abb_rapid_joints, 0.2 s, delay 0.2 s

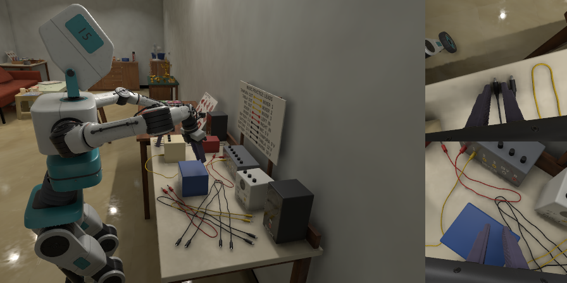R joints 109 31 -110 93 92 -66 47, 573 -119 164, 33 9 -94, 26 -97 0, 26. L joints 93 42 -125 45 111 -83 162, 510 485 16, -25 8 -96, 29 96 0, 23. Torso joints 322. Base. Camera 128 -1166 696, 40 84 -36, 91 -42 4
T_ROB_R: MoveAbsJ [109.5,30.5,-109.6,92.6,91.6,-66.0,47.1], vmax, fine, tool0;
T_ROB_R: g_MoveTo 26.4;
T_ROB_L: MoveAbsJ [92.5,41.6,-124.9,44.8,111.0,-83.1,161.9], vmax, fine, tool0;
T_ROB_L: g_MoveTo 22.6;
Set_torso [322.4];
Set_base [0.0,0.0,0.0];

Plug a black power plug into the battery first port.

T_ROB_L: MoveAbsJ [92.5,41.6,-124.8,44.8,111.0,-83.1,161.9], vmax, fine, tool0;
T_ROB_L: g_MoveTo 0.0;
Set_base [0.1,0.1,0.0];
